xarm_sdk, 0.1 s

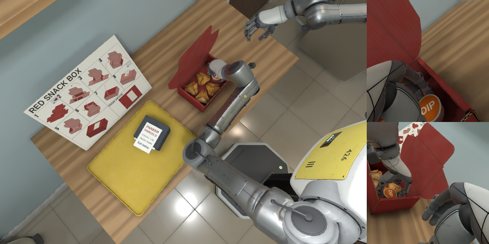R 566 -284 171, 10 10 -99, 70 70 14, 38, tips 14 24 134, 25 77 135, 6 78 135, -12 79 131. L 593 -99 41, -1 -3 -100, -99 12 0, 40, tips 14 -21 134, 26 -77 135, 7 -78 135, -11 -47 60. Base. Camera 375 346 939, 18 -18 -97, -71 -71 0
right.set_servo_cartesian([565.6, -284.3, 171.2, 171.8, 0.2, 135.1])
right.set_gripper_position(311)
right.move_thumb(14.1, 23.6, 134.3)
right.move_index(24.8, 77.4, 135.2)
right.move_middle(6.1, 78.0, 135.0)
right.move_ring(-11.7, 78.5, 131.1)
left.set_servo_cartesian([592.8, -98.5, 41.0, 179.8, -1.7, -96.9])
left.set_gripper_position(326)
left.move_thumb(13.8, -21.4, 133.9)
left.move_index(25.7, -77.2, 135.3)
left.move_middle(6.9, -77.6, 135.0)
left.move_ring(-10.9, -46.9, 60.4)
base.move(0.0, 0.0, 0.0)

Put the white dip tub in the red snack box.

right.set_servo_cartesian([565.5, -284.5, 171.3, 171.9, 0.2, 135.1])
right.set_gripper_position(313)
right.move_thumb(13.8, 23.5, 134.2)
right.move_index(24.8, 77.9, 135.1)
right.move_middle(6.1, 78.1, 134.9)
right.move_ring(-11.6, 78.6, 131.1)
left.set_servo_cartesian([592.6, -98.8, 26.4, 180.0, -1.9, -97.0])
left.set_gripper_position(204)
left.move_thumb(13.8, -24.4, 133.9)
left.move_index(25.7, -75.2, 134.8)
left.move_middle(6.9, -75.6, 134.5)
left.move_ring(-10.9, -46.1, 60.7)
base.move(0.0, 0.1, 0.0)
